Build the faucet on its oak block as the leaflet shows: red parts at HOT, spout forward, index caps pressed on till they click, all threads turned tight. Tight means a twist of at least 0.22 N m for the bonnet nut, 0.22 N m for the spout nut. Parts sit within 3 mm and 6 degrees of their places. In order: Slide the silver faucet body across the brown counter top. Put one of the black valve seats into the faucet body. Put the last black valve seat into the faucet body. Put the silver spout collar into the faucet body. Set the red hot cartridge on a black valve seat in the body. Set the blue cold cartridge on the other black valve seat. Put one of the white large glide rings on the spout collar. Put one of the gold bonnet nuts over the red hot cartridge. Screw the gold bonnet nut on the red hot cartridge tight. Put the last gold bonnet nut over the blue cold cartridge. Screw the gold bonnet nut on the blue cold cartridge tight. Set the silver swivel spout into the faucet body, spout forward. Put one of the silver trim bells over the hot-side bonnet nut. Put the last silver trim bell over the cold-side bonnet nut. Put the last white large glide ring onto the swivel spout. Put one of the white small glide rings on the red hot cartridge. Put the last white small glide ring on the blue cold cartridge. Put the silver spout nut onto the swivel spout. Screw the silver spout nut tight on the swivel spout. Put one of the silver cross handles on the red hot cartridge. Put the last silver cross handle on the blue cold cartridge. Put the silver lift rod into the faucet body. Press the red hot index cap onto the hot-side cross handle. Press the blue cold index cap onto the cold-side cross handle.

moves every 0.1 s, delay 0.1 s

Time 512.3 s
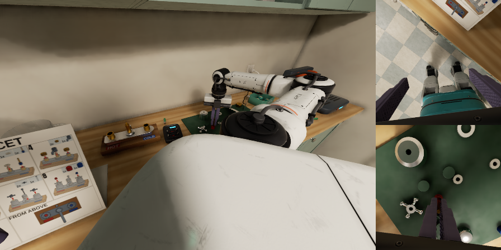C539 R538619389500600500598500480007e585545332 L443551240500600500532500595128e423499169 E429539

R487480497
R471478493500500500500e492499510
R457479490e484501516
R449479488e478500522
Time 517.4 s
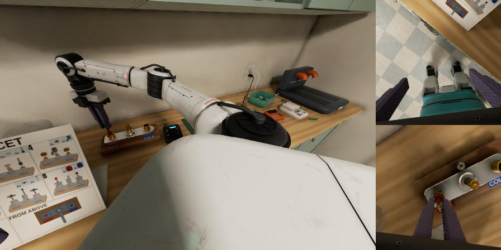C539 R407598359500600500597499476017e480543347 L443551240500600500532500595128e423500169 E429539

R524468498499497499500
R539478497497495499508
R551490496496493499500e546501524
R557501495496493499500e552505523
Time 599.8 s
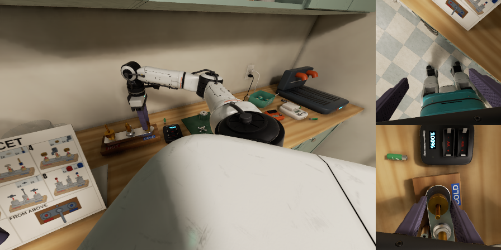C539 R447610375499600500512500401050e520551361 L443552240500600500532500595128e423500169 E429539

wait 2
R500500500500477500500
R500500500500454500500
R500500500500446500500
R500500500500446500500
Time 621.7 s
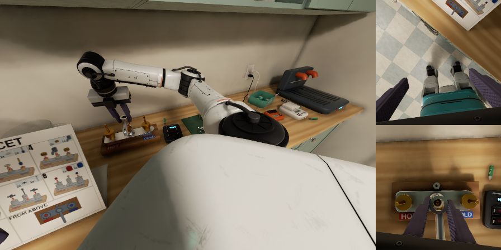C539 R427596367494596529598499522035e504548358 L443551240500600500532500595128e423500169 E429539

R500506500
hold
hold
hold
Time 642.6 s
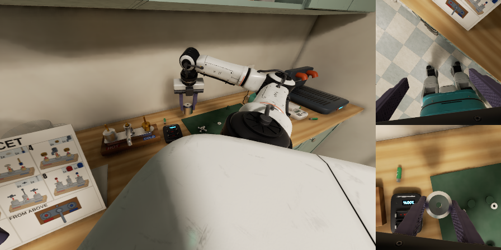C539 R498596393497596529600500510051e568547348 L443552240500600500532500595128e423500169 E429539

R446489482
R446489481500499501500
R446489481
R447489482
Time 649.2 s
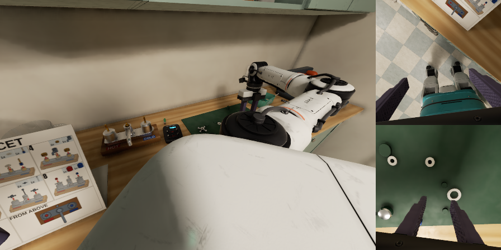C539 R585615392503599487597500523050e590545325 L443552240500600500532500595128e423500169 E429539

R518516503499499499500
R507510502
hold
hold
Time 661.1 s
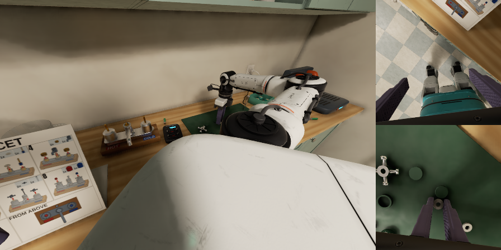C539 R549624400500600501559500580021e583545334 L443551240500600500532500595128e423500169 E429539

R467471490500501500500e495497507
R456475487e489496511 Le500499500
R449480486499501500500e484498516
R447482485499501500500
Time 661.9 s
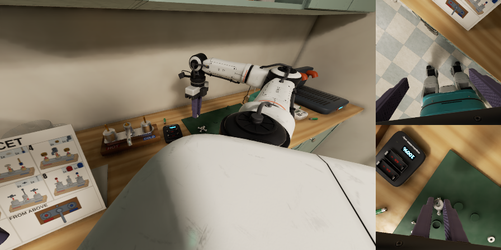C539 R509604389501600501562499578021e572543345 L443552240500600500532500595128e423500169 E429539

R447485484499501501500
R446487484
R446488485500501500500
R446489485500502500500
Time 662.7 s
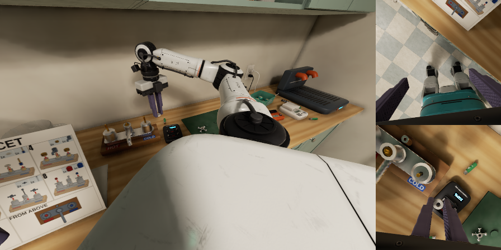C539 R459593374501600500565500576021e530544361 L443552240500600500532500595128e423500169 E429539

R445494484501501500500
R445497484500502501500
R444497485
R445497484500501501500
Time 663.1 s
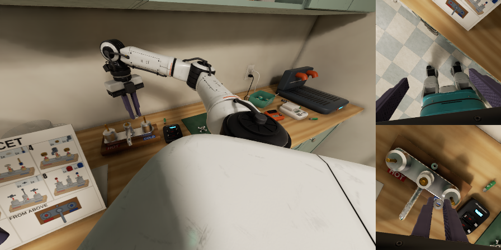C539 R437591368501600500567500574020e512542360 L443552240500600500532500595128e423500169 E429539

R445497484501501501500
R448498486501501501500
R454500487501501501500
R469506492
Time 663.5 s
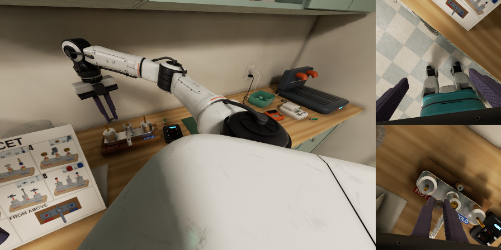C539 R412590360501600500568500573021e483540349 L443552240500600500532500595128e423500169 E429539

R483511496
R493509500
hold
hold
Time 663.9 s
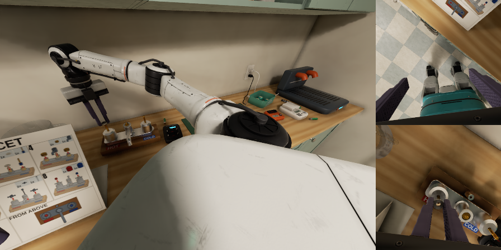C539 R407594359500600500568499573021e479541346 L443552240500600500532500595128e423500169 E429539

hold
R500505500
R500510500
R500508501
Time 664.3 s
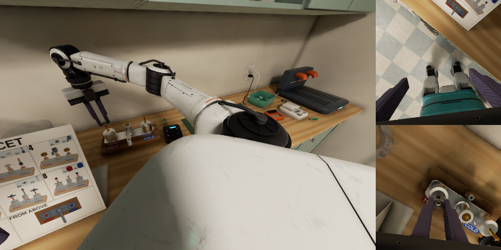C539 R407596359500600500568500573021e480542347 L443552240500600500532500595128e423500169 E429539

hold
R500500500
hold
R500502500
R500510500
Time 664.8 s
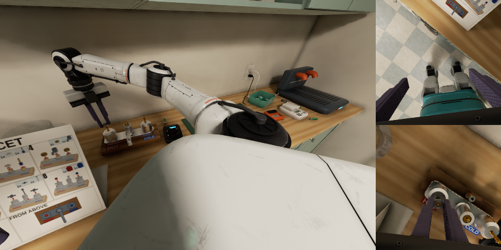C539 R407596360500600500568500573021e480542347 L443552240500600500532500595128e423500169 E429539

R500519500
R500519500
R500514500
R500507500
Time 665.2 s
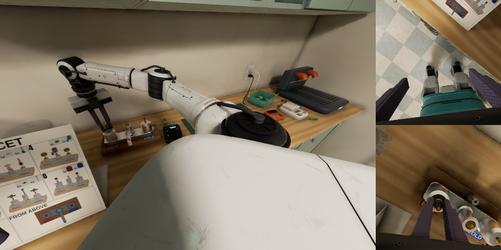C539 R407604359500600500568500573021e480545347 L443552240500600500532500595128e423500169 E429539

hold
hold
hold
R500500500500500500511
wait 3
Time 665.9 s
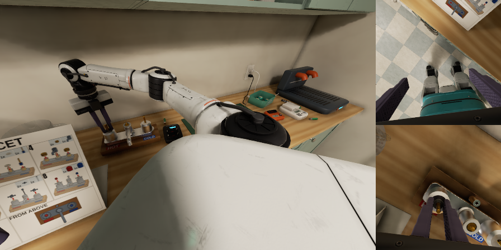C539 R407604359500600500568500573021e480546347 L443552240500600500532500595128e423500169 E429539

hold
hold
R500493500
R500482500
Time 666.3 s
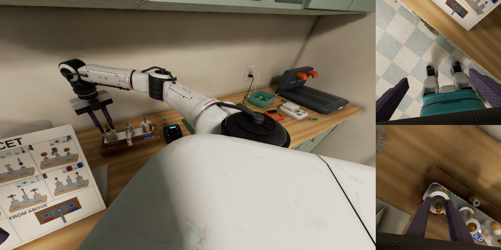C539 R407604359500600500568500573032e480546347 L443552240500600500532500595128e423500169 E429539

R501471500
R502463500
R511464503500501500500
R525470508
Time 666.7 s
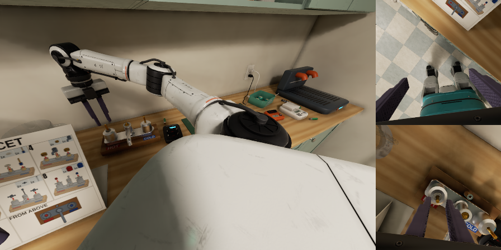C539 R409589360500600500569500573032e481539348 L443552240500600500532500595128e423500169 E429539

R540480513500501500505
R549492515499501500500
R554502516499501499500
R556508517499502499500
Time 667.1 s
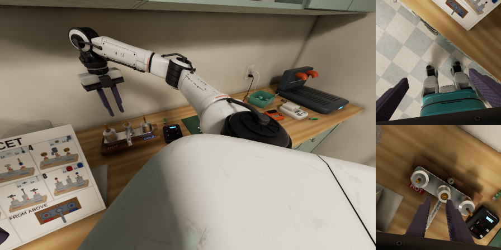C539 R426584365499600501570500572037e495539355 L443551240500600500532500595128e423500169 E429539

R556511516
R556512516500501499500
R555511516500501499500
R555511516499502499500
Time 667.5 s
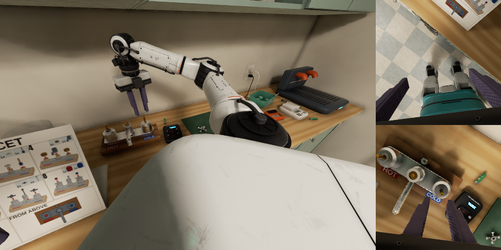C539 R454589373500600501571500570037e525543361 L443552240500600500532500595128e423500169 E429539

R555511517
R555511517499501500500
R555511516500501500500
R555511516500502499500
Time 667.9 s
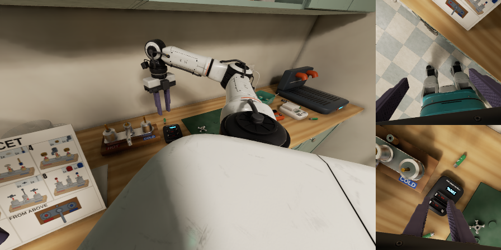C539 R478594381499600501573500569037e548543358 L443552240500600500532500595128e423500169 E429539

R555511516e541502484 Le500500499
R555511516499501499500e539504482
R554511517500502500500
R555511517
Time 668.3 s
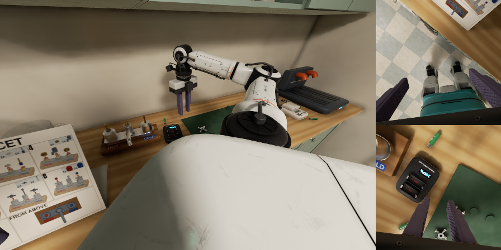C539 R502599388500600500574500567037e566544349 L443551240500600500532500595128e423500169 E429539

R555510516500501499500
R555510516500501499500e525502481
R554511517500502500500e522504482
R555511517500502500500e519502483
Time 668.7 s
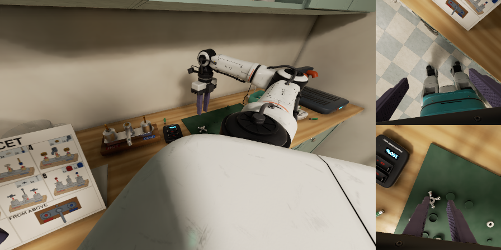C539 R524602394500600500575500566037e575544343 L443551240500600500532500595128e423500169 E429539

R555511516e515500486
R554511516500501499500e513501487
R554511516500502499500e509501490
R554512517e507500493
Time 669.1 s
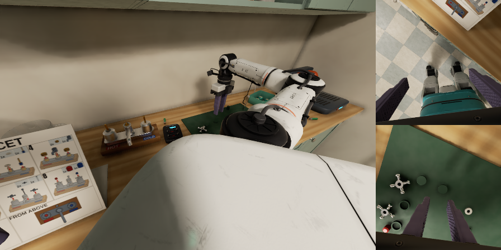C539 R548608401500600499577501564037e582545336 L443551240500600500532500595128e423500169 E429539

R550515515501501500500e503502496
R542520513501501500500e501505499
R529523509501501499500e499506502
R514522505e499507501
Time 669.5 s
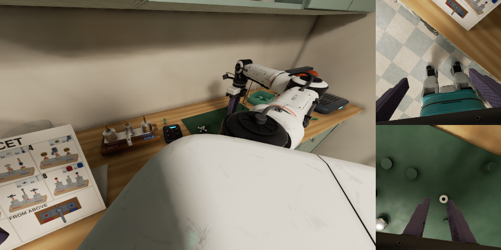C539 R568615408499600499578501562037e584546334 L443551240500600500532500595128e423500169 E429539

R504515502
R501506501
hold
hold
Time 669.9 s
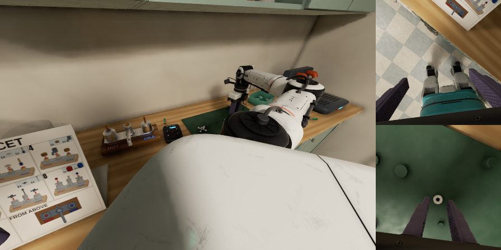C539 R571621408500600500578500562037e583548335 L443552240500600500532500595128e423500169 E429539

hold
R499507500
R498514500
R498515500
R499512500
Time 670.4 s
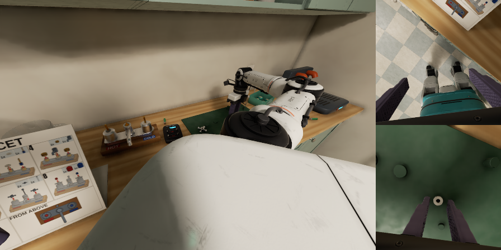C539 R570624408500600500578500562037e583549335 L443552240500600500532500595128e423500169 E429539

R500507500
hold
hold
R500500500500500500464
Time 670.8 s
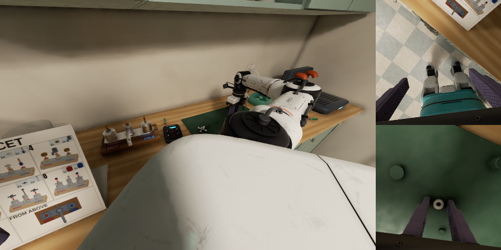C539 R570627408500600500578500562037e583550335 L443552240500600500532500595128e423500169 E429539

hold
hold
hold
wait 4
R495490498
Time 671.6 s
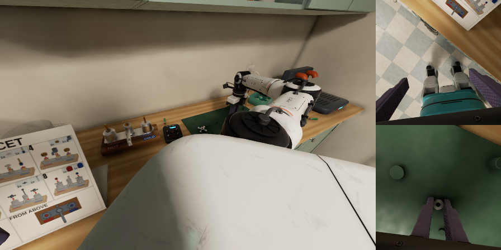C539 R570627408500600500578500562021e583550335 L443552240500600500532500595128e423500169 E429539

R487481496
R472481492e501496500
R456484488e499499501
R448486487500501500500e496498505
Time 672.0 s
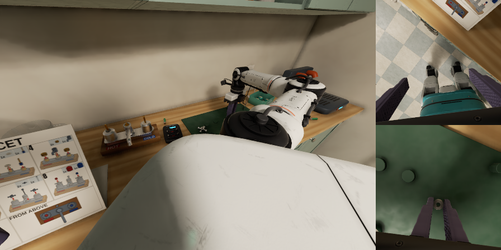C539 R561620406500600501578499562021e583547334 L443551240500600500532500595128e423499169 E429539

R446486486e493498508
R445486485
R445486485
R445486485
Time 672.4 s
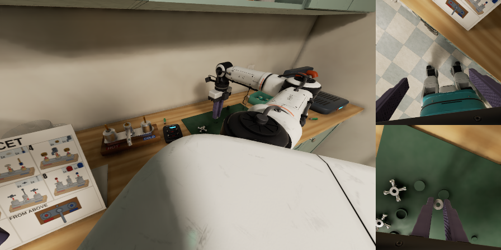C539 R540615400501600501579499562021e581547337 L443552240500600500532500595128e423500169 E429539

R445486485499501501500e480500518
R446486485e478500519
R445485486e474499520
R445486486e469499521
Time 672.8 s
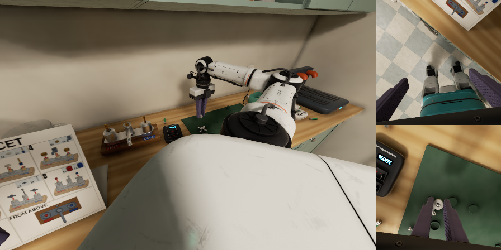C539 R513607393500600500579500561021e569545347 L443551240500600500532500595128e423500169 E429539

R445486486
R446486485
R446486485500501500500
R445485486
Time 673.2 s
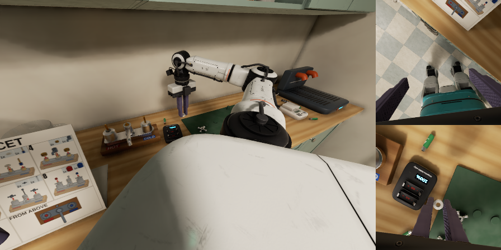C539 R489601386500600500579500561021e553544356 L443552240500600500532500595128e423500169 E429539

R445485486
R445486485
R446486485
R449487487
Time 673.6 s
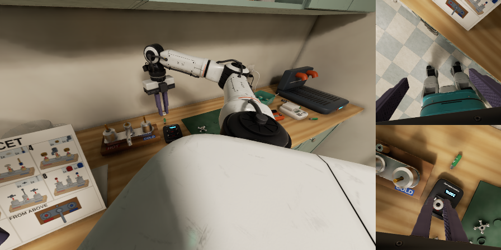C539 R467595381501600500580500560021e537543360 L443552240500600500532500595128e423500169 E429539

R455490488500501501500e458494501
R468500491e473495499
R482508496
R492506499
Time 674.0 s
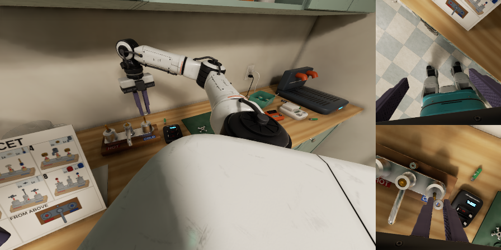C539 R447593375501600500580499559021e519541361 L443552240500600500532500595128e423500169 E429539

hold
hold
hold
R501504500
